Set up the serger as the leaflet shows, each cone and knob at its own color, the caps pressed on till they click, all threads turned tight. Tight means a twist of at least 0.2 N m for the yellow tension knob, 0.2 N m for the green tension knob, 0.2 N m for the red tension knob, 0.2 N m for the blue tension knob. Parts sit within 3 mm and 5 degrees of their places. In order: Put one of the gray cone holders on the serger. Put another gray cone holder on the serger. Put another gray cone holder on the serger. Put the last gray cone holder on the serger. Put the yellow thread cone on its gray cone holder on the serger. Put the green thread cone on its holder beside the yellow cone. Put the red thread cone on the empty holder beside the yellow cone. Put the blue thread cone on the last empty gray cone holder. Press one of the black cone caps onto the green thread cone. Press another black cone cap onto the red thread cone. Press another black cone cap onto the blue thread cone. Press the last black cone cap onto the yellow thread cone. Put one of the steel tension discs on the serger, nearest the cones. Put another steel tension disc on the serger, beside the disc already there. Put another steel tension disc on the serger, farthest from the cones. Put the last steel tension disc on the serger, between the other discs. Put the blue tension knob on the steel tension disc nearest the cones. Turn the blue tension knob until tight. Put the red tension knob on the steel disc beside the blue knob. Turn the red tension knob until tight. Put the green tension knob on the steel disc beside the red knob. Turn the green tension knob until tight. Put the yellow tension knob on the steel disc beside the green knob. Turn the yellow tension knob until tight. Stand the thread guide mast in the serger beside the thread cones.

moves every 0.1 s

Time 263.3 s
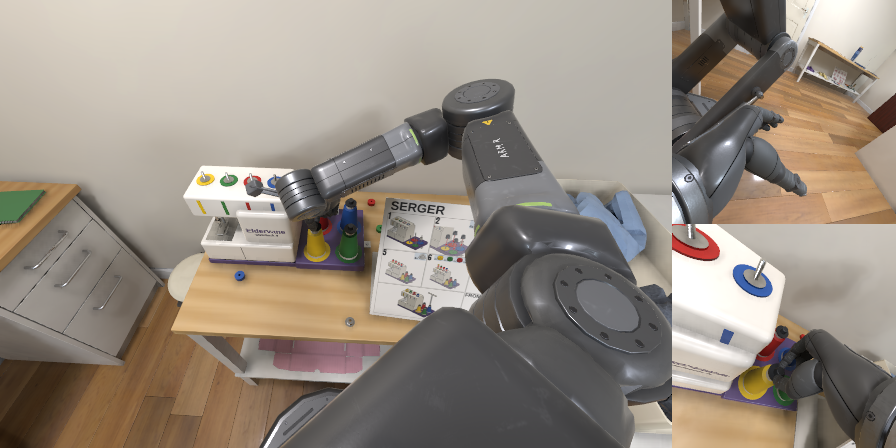C549 R488627359499600501527499596004t515534624i516561626m507544563r490542556l478541551e554554349 L444721164511547412401503489096t515512623i521394624m504394625r487393622l472396602e433632186 E463549

R499507500
R499509500
R500511500
R500512500
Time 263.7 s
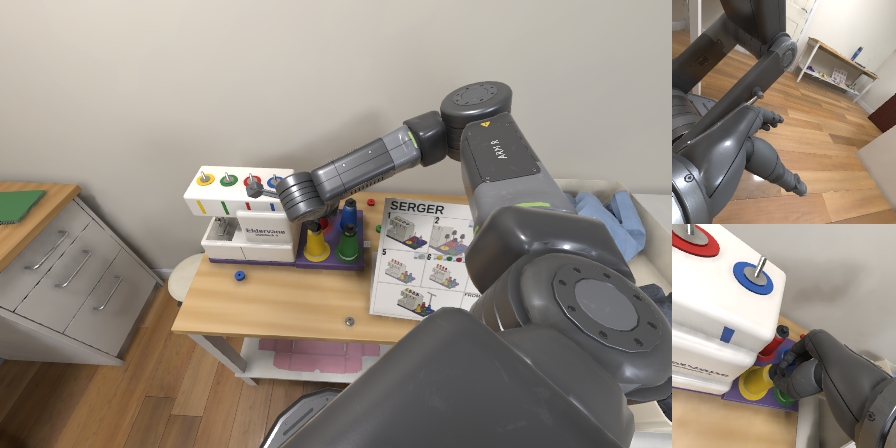C549 R487628360498600502527498596004t515534624i515561626m507544563r490542556l478541551e554555349 L444721165511547412401503489096t515512623i521394624m504394625r487393622l472396602e433632187 E463549

R500514500
R500515500
hold
R500514500
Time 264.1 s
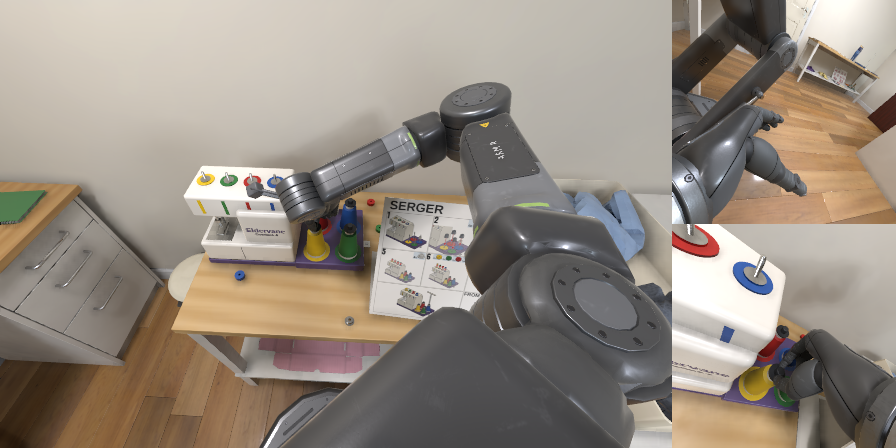C549 R487628360498600503527498596004t515533624i515561626m507544563r490542556l478541551e553555350 L443721165511547412401503489096t515512623i521394624m504394625r487393622l472396602e433632188 E463549

R500509500
R500504500e499497500
R500501500
R500498500
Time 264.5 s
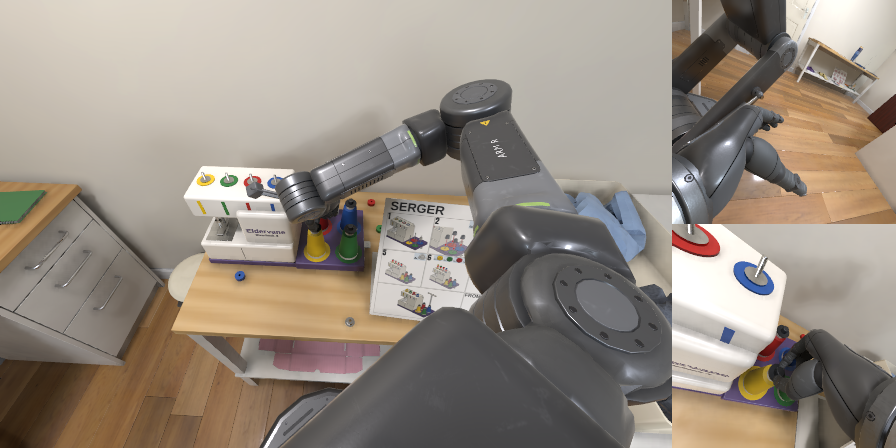C549 R488628359499600501527499596004t515533624i515561626m507544563r490542556l478541551e554554349 L444721165511547412401503489096t515512623i521394624m504394625r487393622l472396602e433632187 E463549

hold
R499497500
hold
R499497500
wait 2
R499497500500501500500t502516495i503484494m500500501r500501500
R499497500500502500500t501507498i501493497m500501504r500498502l500499501
